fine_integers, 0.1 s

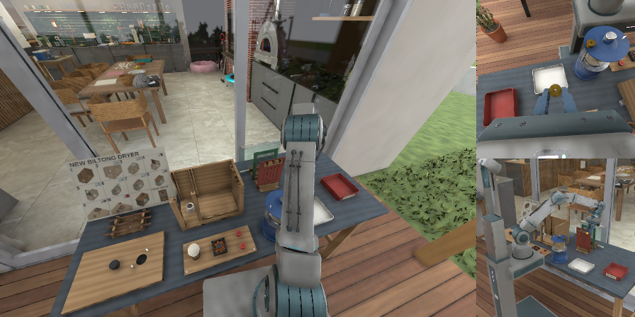R 500 -274 259, -59 0 -81, 1 100 0, 24. Base. Camera 7 135 758, 75 -14 -65, -18 -98 0
50005,-27398,25851,-72,-25127,-41,2361,0,0,0

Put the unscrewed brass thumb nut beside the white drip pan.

52093,-30081,24327,-2895,-24812,-1002,0,9,0,-3
